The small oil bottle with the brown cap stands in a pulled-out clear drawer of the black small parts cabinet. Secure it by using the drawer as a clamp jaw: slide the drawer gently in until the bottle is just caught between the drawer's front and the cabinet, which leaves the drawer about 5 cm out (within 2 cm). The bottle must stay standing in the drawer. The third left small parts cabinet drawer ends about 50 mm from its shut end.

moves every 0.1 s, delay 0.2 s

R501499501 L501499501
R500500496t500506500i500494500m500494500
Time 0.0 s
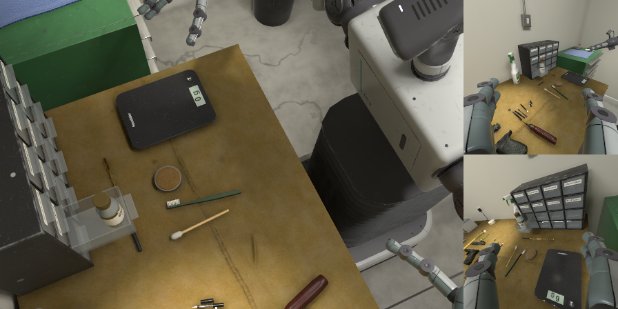C566 R467684400443539428432526568126t500425646i512574647m488574647e524731499 L554669267409525534537506593126t500575645i512426647m488426647e649738243

R499502489501500500500t500512500i500489500m500489500
R498504480503500500500t500511500i500489500m500489500
R498507473504500500500t500509499i500490499m500490499
R498509469504500500500t500507500i500489500m500489500e500445514
R499509475503500500500t500506500i500489500m500489500e498455506
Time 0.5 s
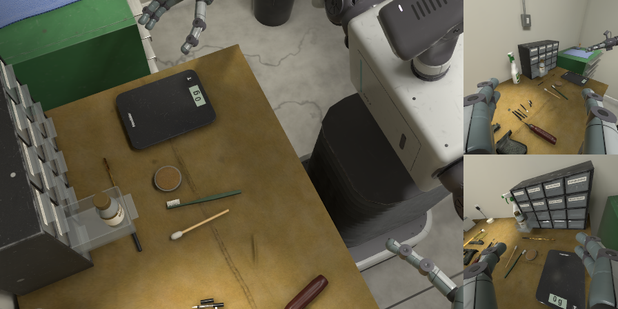C566 R466686392443542430432523569106t500437646i512561647m488561647e523720502 L554669268409525534537506593126t500575645i512426647m488426647e649738243

R499507483502500500500t500506500i500488500m500488500e491481496
R499506486502499500500t500506500i500489500m500489500
R499506485502499500500t500507500i500489500m500489500
R499506485502500500500t500508500i500488500m500488500
R500506483502500500500t500509500i500488500m500488500
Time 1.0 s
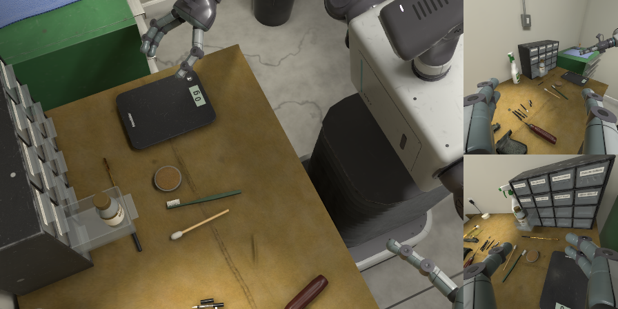C566 R465691381443546432431520570080t500447646i512544647m488544647e517712500 L554669268409525534537506593126t500575645i512426647m488426647e649738243

R500512472504500499500t500509500i500495500m500495500
R499519460506500499500t500509500i500495500m500495500
R498523454507500500500t500509500i500497500m500497500
R498524454507500500500i500499500m500499500
R498524456506500500500t500507499i500492499m500492499
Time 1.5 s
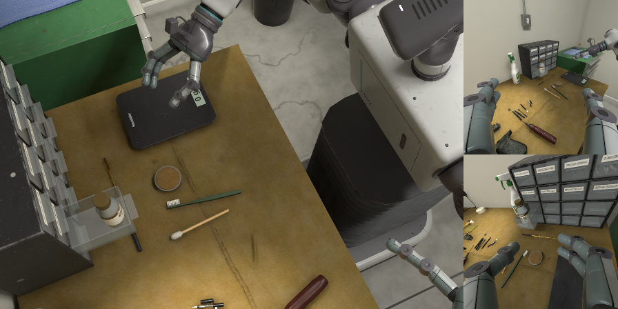C566 R464698367444551435432516571058t500459646i512534647m488534647e504719486 L554669268409525534537506593126t500575645i512426647m488426647e649738243

R498524455506500500500t500502500i500499500m500499500
R496524457507500499500t500504499i500497499m500497499e482501457
R494524457507500499500t500502500i500502500m500502500 L501498501
R491523458506500500500
R490521462505499500500
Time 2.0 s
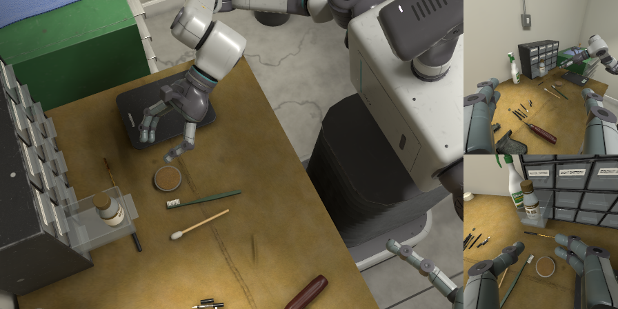C566 R462712343445560442432507573047t500466645i512530646m488530646e491723461 L554669267409525534537506593126t500575645i512426647m488426647e649738243

R489516467505500500500
R489513473504500500500
R491507482503500500500
R493504490
R497500496
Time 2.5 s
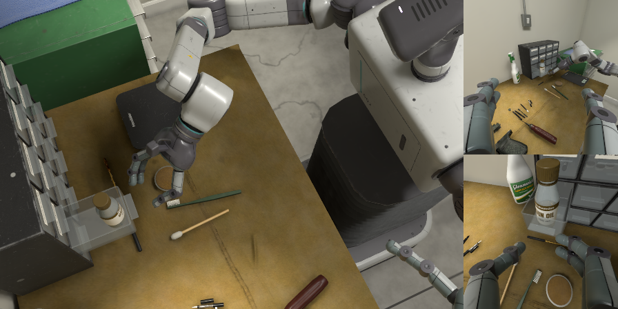C566 R456722324445566448431500573047t500467645i512531646m488531646e487723441 L554669267409525534537506593126t500575645i512426647m488426647e649738243

hold
hold
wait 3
R501498502
R501497503
hold
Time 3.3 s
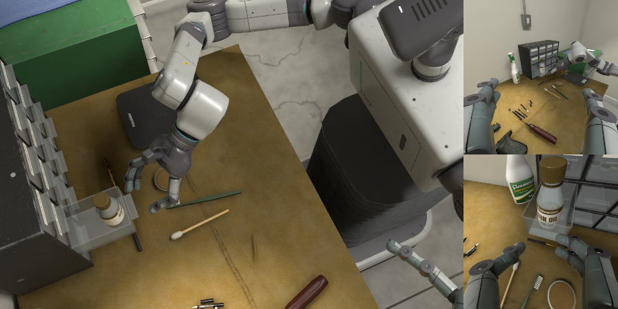C566 R454723322445566448431500573047t500467645i512531646m488531646e486723438 L554669267409525534537506593126t500575645i512426647m488426647e649738243

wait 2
R500499501
R498499500
R496499499
R496499498
R496499498
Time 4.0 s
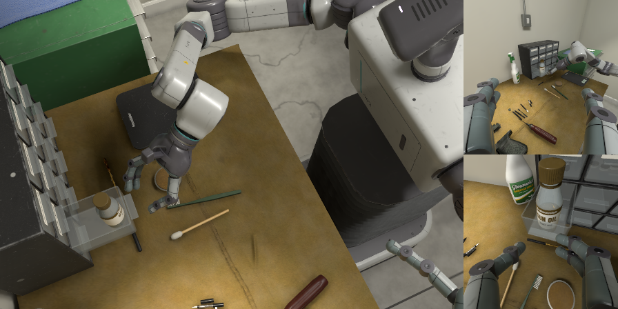C566 R454722322445566448431500573047t500467645i512531646m488531646e486723439 L554669267409525534537506593126t500575645i512426647m488426647e649738243

R495499499
R495498499
R495498499
R495498499
R495499499
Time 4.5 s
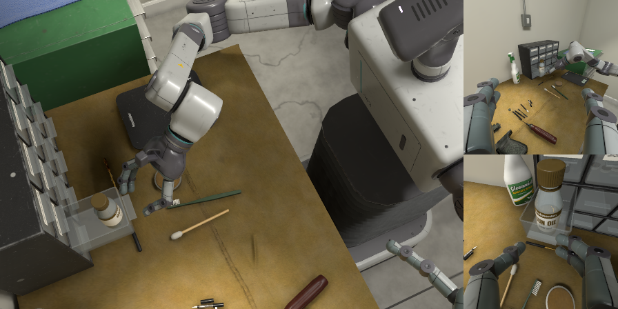C566 R451723321445566448431500573047t500467645i512531646m488531646e486722437 L554669267409525534537506593126t500575645i512426647m488426647e649738243

R495499499
R495498499
R495498499
R496498499
R496498499
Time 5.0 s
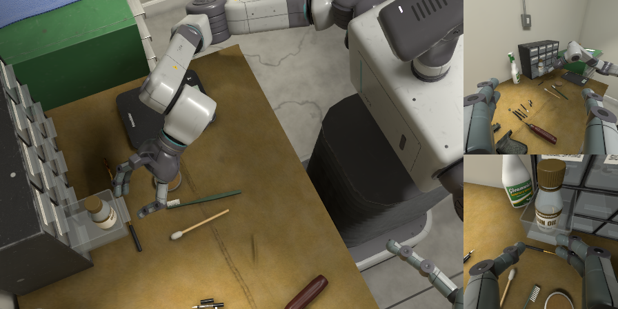C566 R448723320445566449431500573047t500467645i512531646m488531646e486722436 L554669267409525534537506593126t500575645i512426647m488426647e649738243

R495498499i500501500
R495499499
R495499499i500501501
R496499499
R495499499
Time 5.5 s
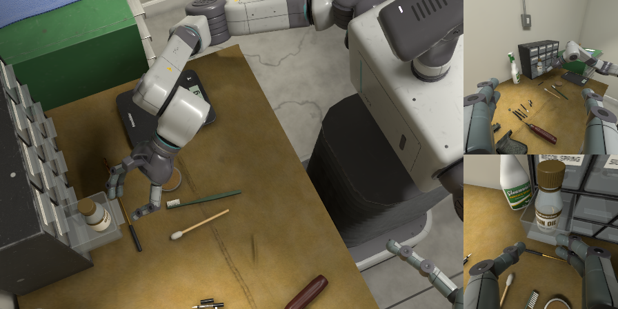C566 R446723318445566448431500573047t500467645i512532646m488531646e486722435 L554669267409525534537506593126t500575645i512426647m488426647e649738243

R495499499i500501500
R495498499
R495498499
R495498499
R496498499
